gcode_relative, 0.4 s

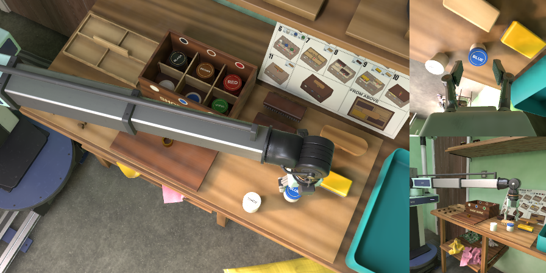R 1028 196 94, 0 0 -100, 87 50 0, 60. Base. Camera 988 -167 1236, -18 31 -93, 89 46 -2

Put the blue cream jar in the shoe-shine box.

G91 G1 X1.3 Y-0.5 Z-36.2 A0.7 B-0.2 C-0.5 S59.6
